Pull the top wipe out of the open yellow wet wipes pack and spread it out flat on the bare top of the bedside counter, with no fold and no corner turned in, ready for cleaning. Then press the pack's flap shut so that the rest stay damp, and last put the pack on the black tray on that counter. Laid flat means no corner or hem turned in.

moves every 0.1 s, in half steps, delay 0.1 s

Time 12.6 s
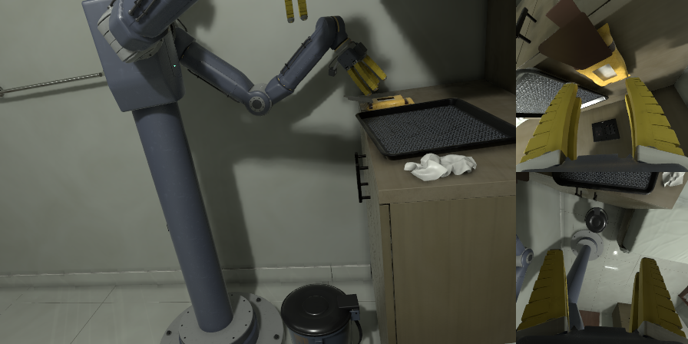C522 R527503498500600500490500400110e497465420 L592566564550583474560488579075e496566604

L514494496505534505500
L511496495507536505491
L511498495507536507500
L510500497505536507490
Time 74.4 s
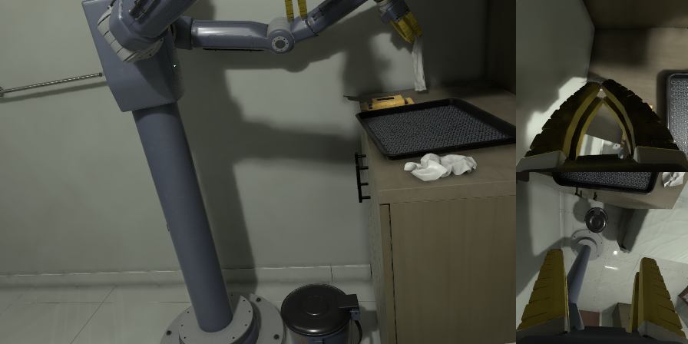C522 R527503498500600500490500400110e497465420 L631536584556581516505517402000e523516607

hold
hold
hold
hold
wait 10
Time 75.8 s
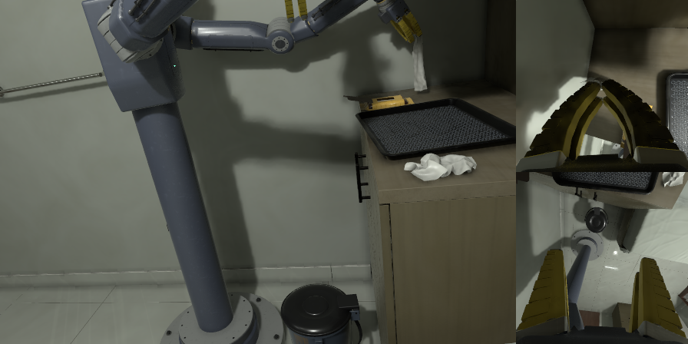C522 R527503498500600500490500400110e497465420 L631536584556581516505517402000e523516607

hold
hold
hold
hold
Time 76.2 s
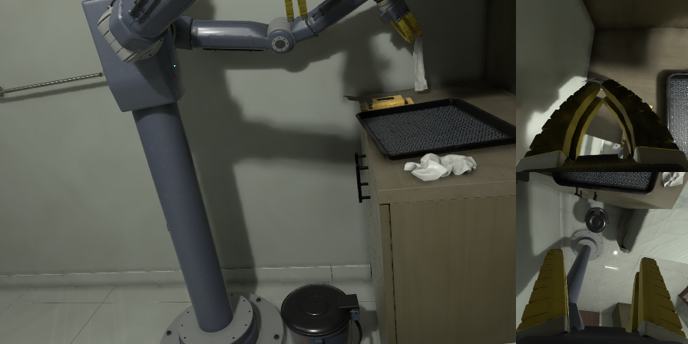C522 R527503498500600500490500400110e497465420 L631536584556581516505517402000e523516607

hold
hold
hold
hold
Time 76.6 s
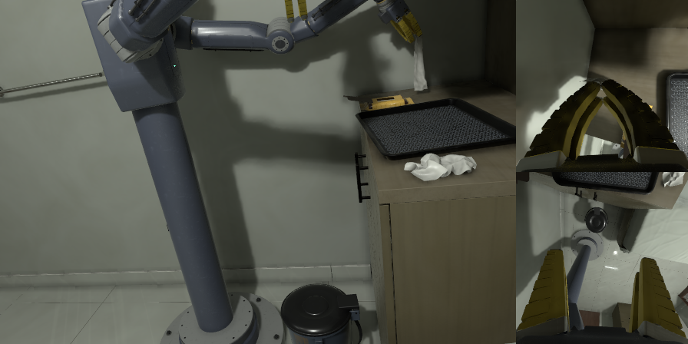C522 R527503498500600500490500400110e497465420 L631536584556581516505517402000e523516607

hold
L500498500499498494500
L502498498494494487500
L502500498490490481500
